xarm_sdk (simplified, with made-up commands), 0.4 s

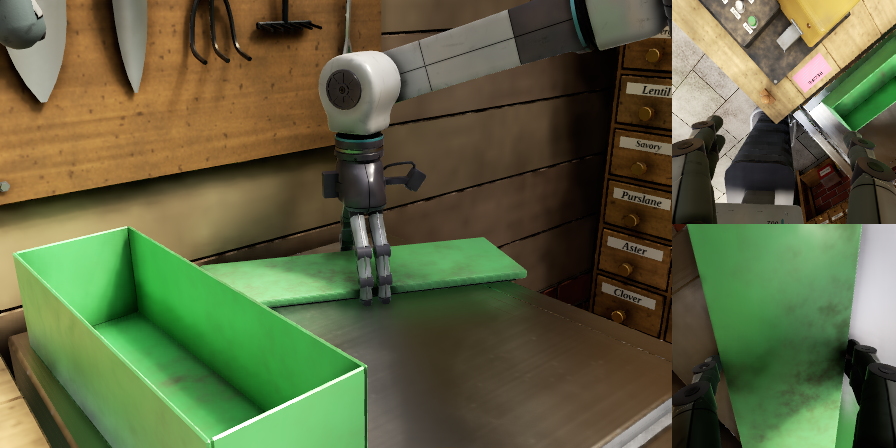R 418 -720 16, 0 -1 -100, -35 94 -1, 126, tips 0 -76 145, 12 72 146, -12 72 146. L 482 -91 348, 0 0 -100, 0 -100 0, 126, tips 0 75 145, 12 -74 147, -12 -74 147. Camera 338 58 348, 13 -94 -33, -99 -13 -2
right.set_servo_cartesian([417.6, -719.9, 16.2, -179.6, -0.1, -159.7])
right.set_gripper_position(850)
right.move_thumb(0.0, -75.9, 145.1)
right.move_index(11.5, 71.8, 146.3)
right.move_middle(-11.5, 71.8, 146.3)
left.set_servo_cartesian([481.9, -90.8, 348.3, -179.9, 0.1, 0.0])
left.set_gripper_position(850)
left.move_thumb(0.0, 75.1, 145.5)
left.move_index(11.5, -74.0, 146.6)
left.move_middle(-11.5, -74.0, 146.6)

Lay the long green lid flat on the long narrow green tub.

right.set_servo_cartesian([416.8, -718.9, 19.6, -179.6, 0.0, -159.7])
right.set_gripper_position(748)
right.move_thumb(0.0, -49.4, 151.5)
right.move_index(11.5, 51.4, 151.2)
right.move_middle(-11.5, 51.4, 151.2)
left.set_servo_cartesian([482.0, -90.9, 348.2, -180.0, 0.1, 0.0])
